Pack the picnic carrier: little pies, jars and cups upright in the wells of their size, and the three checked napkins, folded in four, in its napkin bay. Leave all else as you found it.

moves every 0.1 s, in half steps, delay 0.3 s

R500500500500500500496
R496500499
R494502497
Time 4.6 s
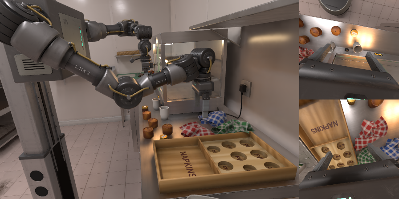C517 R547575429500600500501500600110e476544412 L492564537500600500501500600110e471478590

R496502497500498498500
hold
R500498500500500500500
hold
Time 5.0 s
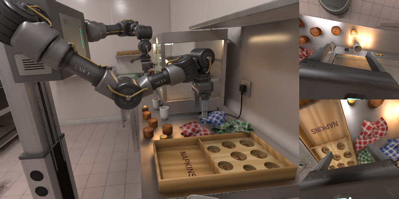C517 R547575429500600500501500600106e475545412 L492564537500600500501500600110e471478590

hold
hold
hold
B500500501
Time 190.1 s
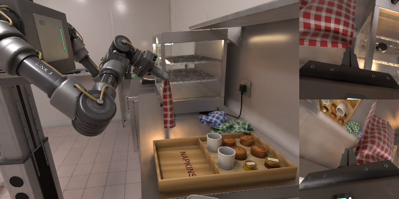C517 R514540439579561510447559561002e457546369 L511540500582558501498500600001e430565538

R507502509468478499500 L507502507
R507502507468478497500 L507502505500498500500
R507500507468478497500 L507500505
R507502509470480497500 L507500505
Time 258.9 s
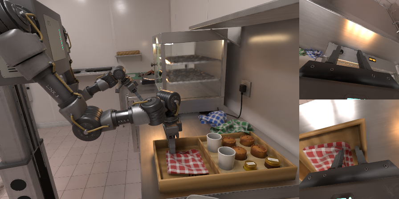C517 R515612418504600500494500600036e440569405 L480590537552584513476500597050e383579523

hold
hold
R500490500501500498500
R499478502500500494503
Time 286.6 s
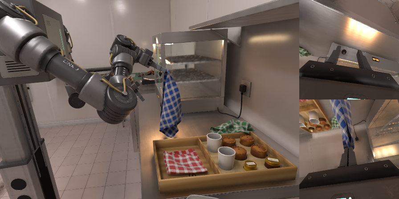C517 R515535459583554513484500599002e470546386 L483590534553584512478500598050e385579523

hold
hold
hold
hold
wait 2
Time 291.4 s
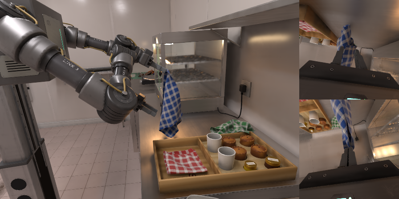C517 R515535459583554513484500599002e470546386 L502589465582556485519500598033e462515538

L522510493
L524510491
L523510493
L519508494
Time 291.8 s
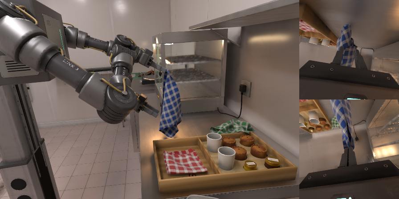C517 R515535459583554513484500599002e470546386 L504590464582556485519500598033e462516537

L514506496
hold
hold
hold
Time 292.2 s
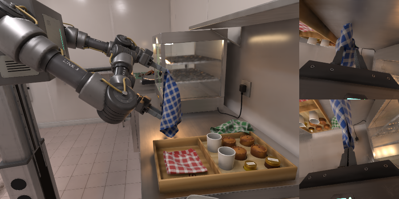C517 R515535459583554513484500599002e470546386 L509592463582556485519500598033e462517535

L500500500
hold
hold
hold
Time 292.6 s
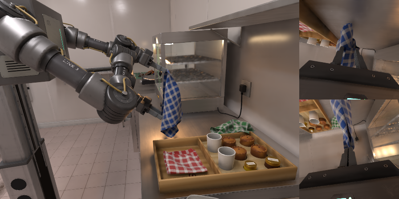C517 R515535459583554513484500599002e470546386 L509592463582556485519500598033e462517535

hold
hold
hold
hold
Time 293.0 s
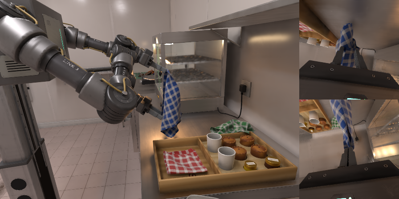C517 R515535459583554513484500599002e470546386 L509592463582556485519500598033e462517535

L500500500500500500483
hold
L501500498500500500469
L503500499
hold
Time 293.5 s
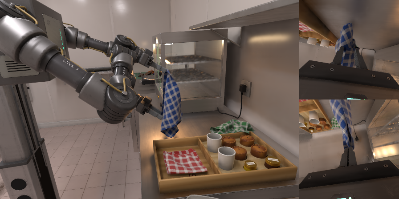C517 R515535459583554513484500599002e470546386 L509592463582556485519500598031e462517535

hold
L500500500
hold
hold
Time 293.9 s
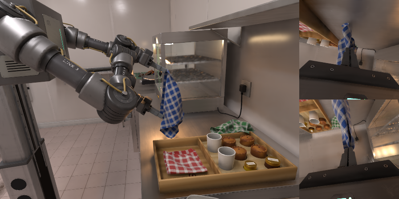C517 R515535459583554513484500599002e470546386 L510592462582556485519500598002e462517535

hold
hold
hold
hold
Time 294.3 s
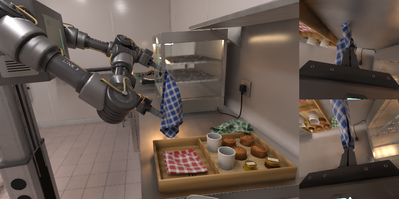C517 R515535459583554513484500599002e470546386 L510592462582556485519500598002e462517535

hold
hold
hold
hold
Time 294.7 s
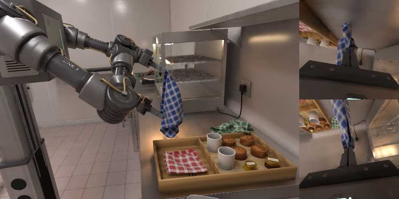C517 R515535459583554513484500599002e470546386 L510592462582556485519500598002e462517535

hold
L497496508503502499500
R499500496 L495492515507504498500e506482508
R500500494 L494488525511508498500e507472515
R501500492 L493484532515510499500e506468519
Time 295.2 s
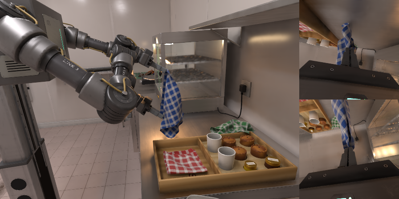C517 R515535459583554513484500599002e470546386 L510592462582556485519500598002e462517535

R501498492 L492482537515510499500
R500500494 L492482535516510497500
R499500496 L492486529513508498500
R499500496 L495490521509506499500
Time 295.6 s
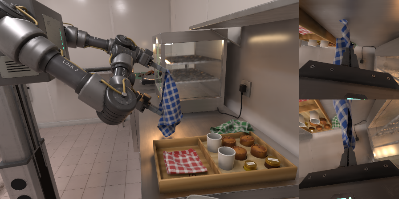C517 R515535458583554513484500599002e470547385 L509590467582556484524493597002e463512537

L496496511504504499500
L499498504503502499500
hold
hold
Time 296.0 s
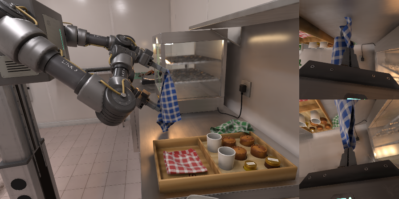C517 R515535457583554513484500599002e470547384 L507587474581556485529483594002e464507541

hold
hold
hold
hold
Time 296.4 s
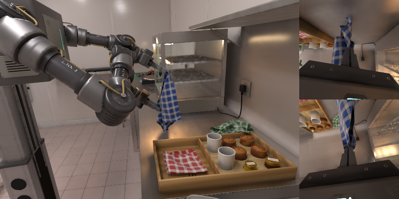C517 R515535457583554513484500599002e470547384 L507587474582556485530483594002e464506541

hold
hold
hold
hold
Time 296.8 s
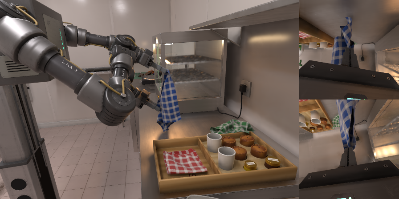C517 R515535457583554513484500599002e470547384 L507587474582556485530483594002e464506541

hold
L499502502500500500510
L501506504500500500518
L499508508
L499506508
L500504506
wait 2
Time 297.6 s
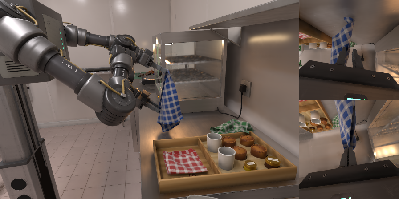C517 R515535457583554513484500599002e470547384 L507588474581556485530483594020e464505541

hold
hold
hold
hold
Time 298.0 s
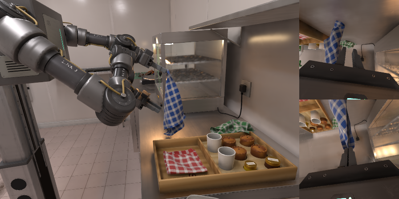C517 R515535457583554513484500599002e470547384 L507588475581556484530483594020e464505541

hold
hold
hold
hold
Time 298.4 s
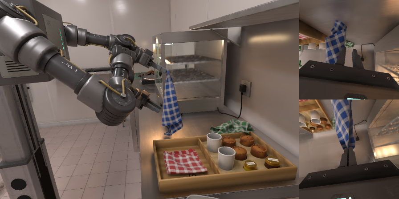C517 R515535457583554513484500599002e470547384 L507588475581556485530483594020e464505541

hold
hold
hold
hold
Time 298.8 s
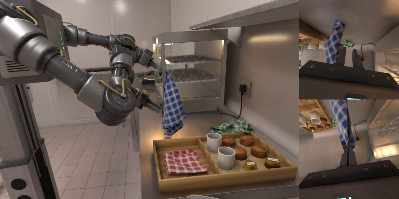C517 R515535457583554513484500599002e470547384 L507588475581556485530483594020e464505541

hold
hold
hold
hold
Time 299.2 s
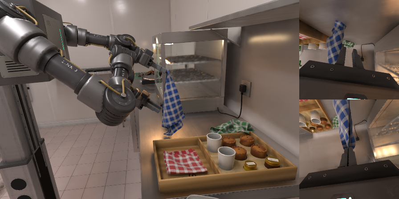C517 R515535457583554513484500599002e470547384 L507588475581556485530483594020e464505541

hold
hold
hold
hold
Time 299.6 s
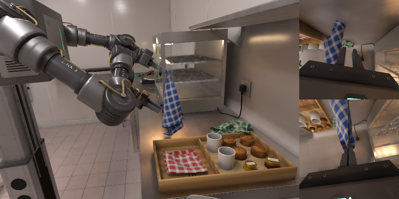C517 R515535457583554513484500599002e470547384 L507588475581556485530483594020e464505541

hold
hold
hold
hold
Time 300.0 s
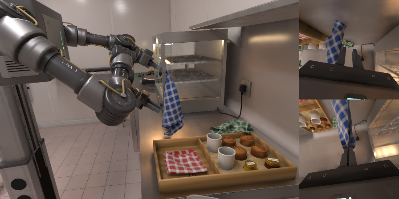C517 R515535457583554513484500599002e470547384 L507588475581556485530483594020e464505541

hold
hold
hold
hold
hold
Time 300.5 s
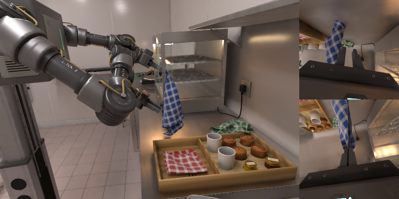C517 R515535457583554513484500599002e470547384 L507588475581556485530483594020e464505541

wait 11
R499506502 L495500509497498501503
R499514504 L489504520493496502507
R498524506499500502500 L482506534488494504500e489504532
R497530508499500504500 L478508541484492505507e483510545
R494532511501500504500 L476510545484492505500e479512548
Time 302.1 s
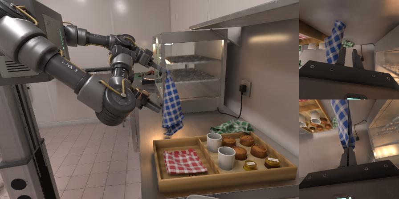C517 R515536457583554513484500599002e469547384 L507588476581556485529483594020e464505542

R495530515501500504500 L476510545484492505500e481510542
R492528523 L476510538489496502500e481512538
R490522530499498502500 L476510534493498502500e480516535
R490516537499498502500 L478510528497500501500e475522536
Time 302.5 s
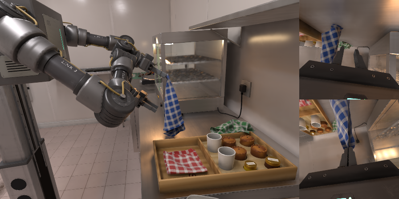C517 R514541459582556513484500599002e469548383 L503590484580557483524494597031e461506550

R487514538499498502500 L479508525499502502500e473526537
R486512540499498502500 L479508525e471528535
R486510540 L480508523500502500500e471526535
R488510540500498500500 L480508523500504500500e467528535
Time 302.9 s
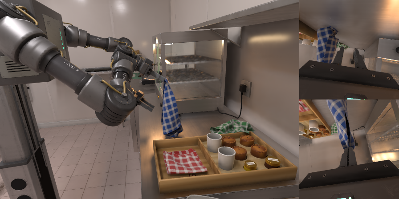C517 R513546464581558514483500599002e469547386 L498592491579558482522500597031e457510558

R487510538500496500500 L480506521e464528536
R490510530 L483506518e469524530
R492506523 L487506513e478516520
R496502511 Le488508511
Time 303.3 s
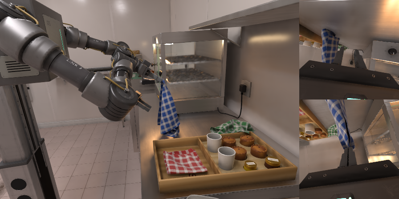C517 R510549473580558514482500598002e470546393 L494594496579559480524500597031e451515565

hold
L500500500
hold
R500500500
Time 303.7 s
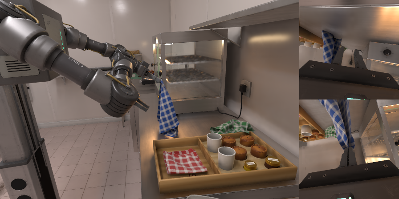C517 R509550478580558515481500598002e471545396 L491595499579558480525500597031e446519570

hold
hold
hold
hold
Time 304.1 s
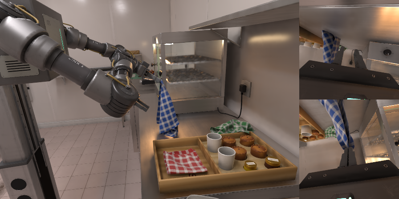C517 R509550478580558516481500598002e471545396 L491595499579558480525500597031e446519570

hold
hold
hold
hold
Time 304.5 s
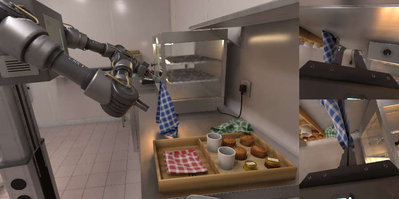C517 R509550478580558516481500598002e471545396 L491595499579558480525500597031e446519570

hold
hold
hold
hold
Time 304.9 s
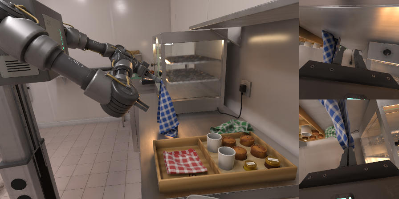C517 R509550478580558516481500598002e471545396 L491595499579558480525500597031e446519570

hold
hold
hold
hold
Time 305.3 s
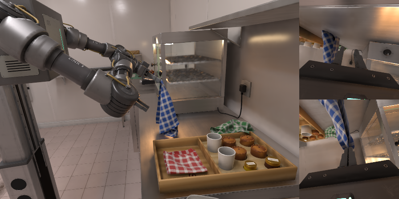C517 R509550478580558516481500598002e471545396 L491595499579558480525500597031e446519570

hold
hold
hold
Le491506508
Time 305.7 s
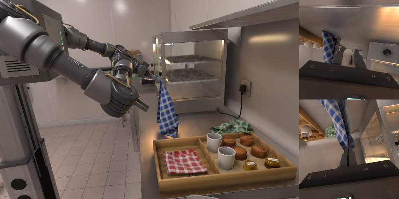C517 R509550478580558516481500598002e471545396 L491595499579558480525500597031e446519570

Le472524520
Le451542532
L498500499e440552533
L498500499500502500500e438552527
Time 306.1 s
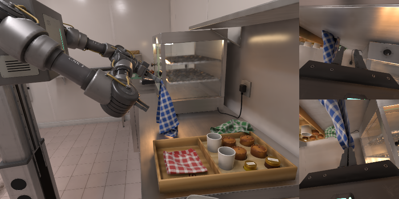C517 R509550478580558516481500598002e471545396 L491595499579558480525500597031e445519570

Le439552519
L501498498500500500500e439554513
Le439554507
L500500500e440552503
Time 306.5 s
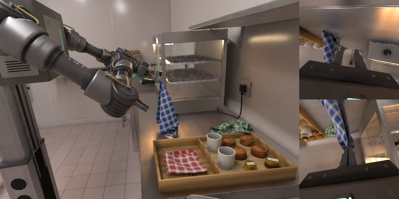C517 R509550478580558516481500598002e471545397 L491595499578559480525500597031e434529576

Le441550499
Le443550493
Le443550487
Le443550483
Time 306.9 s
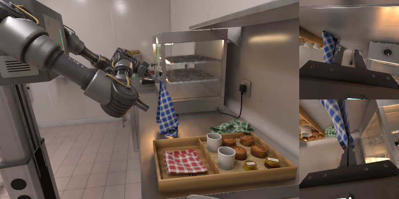C517 R509550478580558516481500598002e471545397 L491595499578559480525500597031e422540578

Le443550476
Le442550472
Le444548466
Le445546462
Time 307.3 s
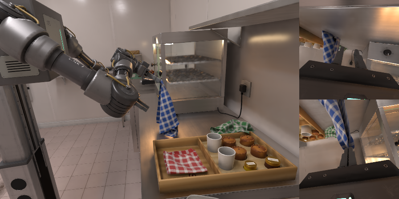C517 R509550478580558516481500598002e471545397 L491595499578559480525500597031e410550576

Le447544457
Le462532468
hold
hold
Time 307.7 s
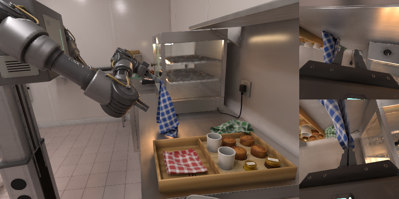C517 R509550478580558516481500598002e471545397 L491595499578559479525500597031e398560569

hold
hold
hold
L501500498
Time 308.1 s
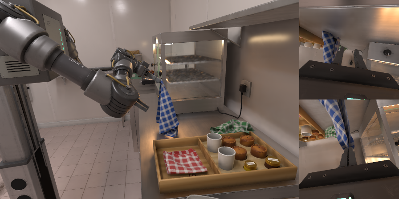C517 R509550478580558516481500598002e471545397 L491595499578559479525500597031e394564565

L503502491
L510508478500498500500
L514514465
L518518453500498500500
L520520448500496500500
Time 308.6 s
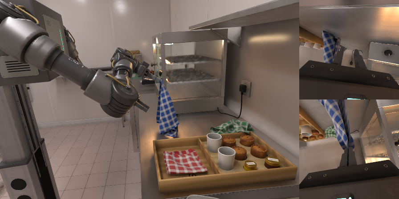C517 R509550478580558516481500598002e471545397 L491595498578559479525500597031e394564565

L519520450
L516516459
L512510472500498500500
L505504485
